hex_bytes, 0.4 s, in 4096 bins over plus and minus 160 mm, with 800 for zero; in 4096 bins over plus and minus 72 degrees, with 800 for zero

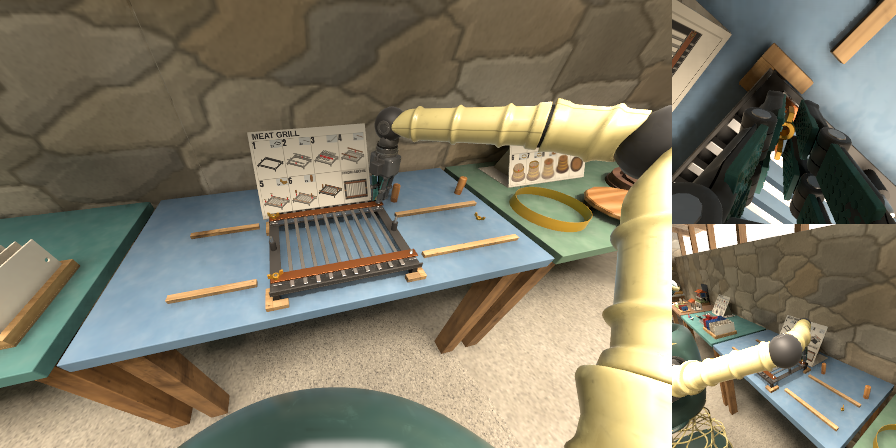R 150 423 647, 0 100 0, 64 0 -77, 11. Base. Head 0 41. Camera 523, 0 65 76, 100 0 0

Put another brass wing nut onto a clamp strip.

802800814800800800FFC800800800800800
